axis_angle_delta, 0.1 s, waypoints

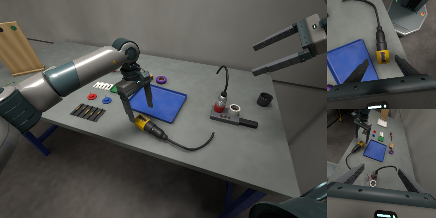R 497 -511 1128, 57 49 -66, 76 -62 19, 128. L 601 -105 909, -12 -7 -99, -54 84 0, 100. Camera 131 -32 1386, 67 -24 -70, -35 -94 0

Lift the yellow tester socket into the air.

right position: 0.0 0.0 0.0; rotation: -0.69 -0.72 0.00 0.1
left position: -0.2 0.0 -0.1; gripper: 9.7
